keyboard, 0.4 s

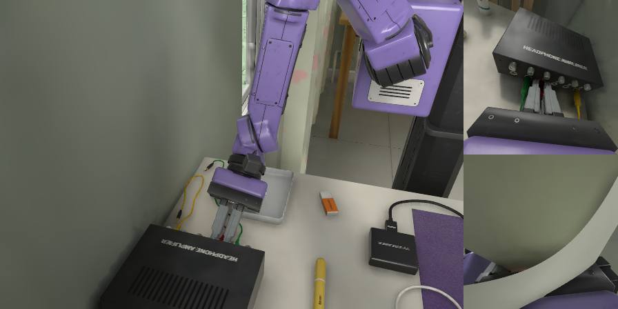R 135 187 890, -37 40 -84, -89 12 44, 94. L -27 500 438, -34 60 -72, -94 -17 30, 11. Camera 524, -1 58 81, 100 1 0

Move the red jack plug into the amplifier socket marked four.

L> d5 w14 i1 x11
